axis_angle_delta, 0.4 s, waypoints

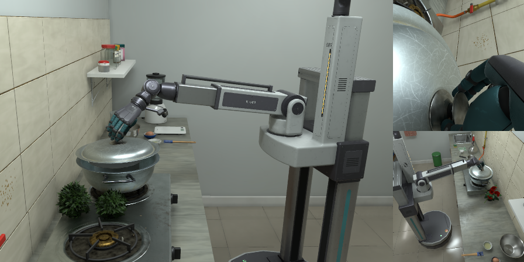R 805 77 321, 45 -14 -88, 49 86 12, 36, tips 16 26 121, 21 74 123, 4 78 123, -12 72 120, -27 74 107. Base. Camera 920 1499 756, -27 -92 -28, -96 28 3

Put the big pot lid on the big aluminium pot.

position: -0.2 0.1 -2.6; rotation: -0.81 -0.58 0.00 3.4; gripper: 2.1; thumb: 0.0 1.6 -0.4; index: -0.1 -0.8 -0.1; middle: 0.0 -0.8 -0.2; ring: 0.0 0.0 0.0; little: 0.0 0.1 0.0
base: 0.0 0.0 0.0
